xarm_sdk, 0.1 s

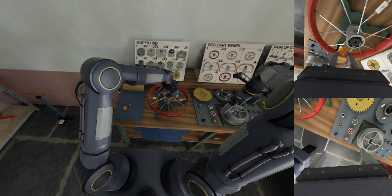R 389 -423 216, 0 0 -100, 50 -86 0, 110. L 513 -146 148, 25 -44 -86, 87 49 0, 30. Base. Head 5 52. Camera 48 5 678, 61 5 -79, 9 -100 0
right.set_servo_cartesian([388.7, -423.2, 216.2, -179.8, -0.1, 30.3])
right.set_gripper_position(848)
left.set_servo_cartesian([513.1, -145.8, 148.0, -179.7, 30.7, 119.8])
left.set_gripper_position(236)
base.move(0.0, 0.0, 0.0)
head.move(5.0, 51.9)

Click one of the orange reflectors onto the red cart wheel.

right.set_servo_cartesian([388.7, -423.3, 216.1, -179.8, -0.1, 30.3])
left.set_servo_cartesian([530.0, -190.8, 143.5, -179.9, 31.0, 119.8])
left.set_gripper_position(159)
base.move(0.0, -0.1, 0.0)
